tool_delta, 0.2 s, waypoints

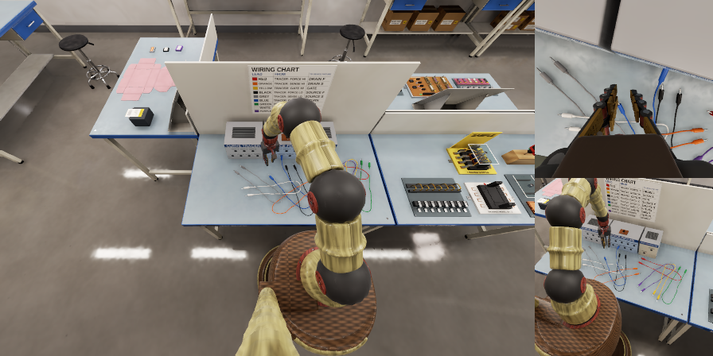R 16 990 612, 0 100 1, 95 0 31, 26. Base. Head 0 63. Camera 1084, 0 89 45, 100 0 0

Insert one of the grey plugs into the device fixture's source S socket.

R516451500501500472500 B500500500
